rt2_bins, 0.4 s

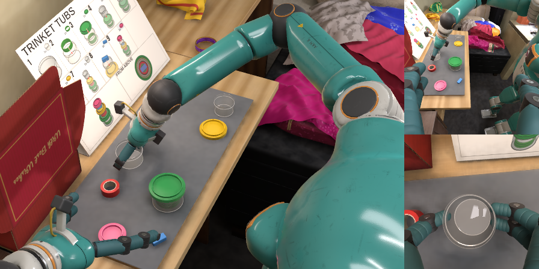R 549 -299 33, 44 -4 -90, -12 -99 -1, 53, tips 0 -38 137, 12 31 132, -12 33 132. L 394 77 305, -18 -89 -43, -98 16 7, 126, tips 0 75 145, 12 -74 147, -12 -74 147. Base. Camera 80 581 1048, 22 -68 -70, -95 -32 1

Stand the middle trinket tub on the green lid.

0 109 139 160 128 128 120 178 128 128 128 128 128 128 128 128 128 128 128 128 128 128 128 0 128 128 128 128 128 128 128 128 128 128 128 128
